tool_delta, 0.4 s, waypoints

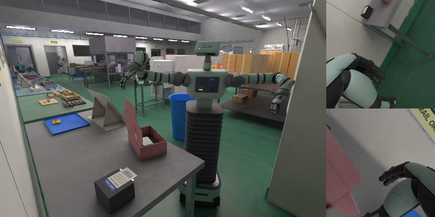R -209 181 991, -2 100 -2, -79 -2 -62, 71, tips 13 -2 104, 18 81 105, 4 81 105. L 710 347 952, 10 98 -15, 84 0 54, 34, tips 13 -16 104, 18 -63 105, 3 -62 105. Base. Camera 545, 0 31 95, 100 1 0

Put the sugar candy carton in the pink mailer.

R500500500500500500501t500500500i500500500m500500500 L500500500500500500499i500501500m500500500 B478422495
